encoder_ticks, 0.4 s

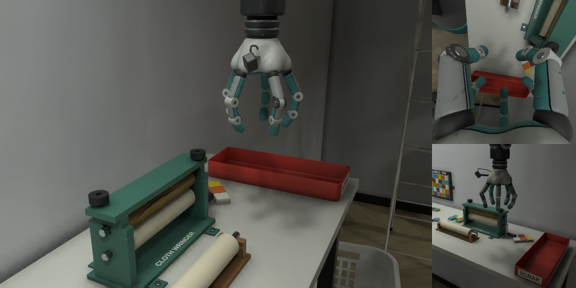R joints 18 32 102 0 46 26, 575 -165 211, 0 0 -100, 72 -69 0, 84, tips 0 -56 147, 45 -14 147, 27 38 147, -28 38 147, -45 -15 147. Torso joints 793. Camera 327 531 409, 41 -85 -32, -90 -44 0
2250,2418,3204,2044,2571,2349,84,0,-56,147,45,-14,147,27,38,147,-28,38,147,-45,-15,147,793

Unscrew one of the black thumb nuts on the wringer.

2221,2461,3135,2048,2597,2893,59,0,-40,147,32,-10,147,20,27,147,-20,27,147,-32,-10,147,793
